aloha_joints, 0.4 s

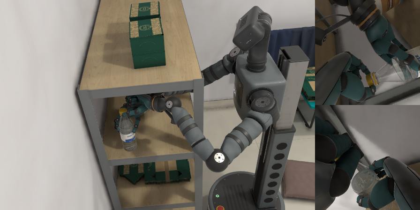R joints 52 11 -43 85 30 -48 87, 605 86 114, 23 87 -44, 97 -26 0, 53, tips 15 13 124, 21 79 125, 4 83 125, -12 82 122, -28 78 109. L joints 71 40 -54 108 40 -49 -39, 598 80 215, 94 14 -31, -16 99 -3, 14, tips 15 -26 124, 16 -65 126, 6 -43 70, -10 -40 62, -21 -40 56. Torso joints 664. Camera 439 1041 1030, 2 -77 -64, -100 5 -8
[1.231, 0.702, -0.946, 1.879, 0.693, -0.863, -0.686, 0.14, 0.015, -0.026, 0.124, 0.016, -0.065, 0.126, 0.006, -0.043, 0.070, -0.010, -0.040, 0.062, -0.021, -0.040, 0.056, 0.909, 0.192, -0.744, 1.483, 0.523, -0.834, 1.514, 0.55, 0.015, 0.013, 0.124, 0.021, 0.079, 0.125, 0.004, 0.083, 0.125, -0.012, 0.082, 0.122, -0.028, 0.078, 0.109, 0.664]

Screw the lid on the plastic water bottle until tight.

[1.237, 0.795, -0.925, 1.716, 1.395, -0.658, -1.365, 0.00, 0.018, -0.051, 0.116, 0.020, -0.041, 0.116, 0.006, -0.043, 0.065, -0.010, -0.041, 0.057, -0.021, -0.041, 0.053, 0.907, 0.192, -0.744, 1.478, 0.524, -0.830, 1.512, 0.40, 0.015, 0.038, 0.120, 0.021, 0.067, 0.124, 0.004, 0.074, 0.123, -0.013, 0.079, 0.121, -0.027, 0.078, 0.109, 0.664]
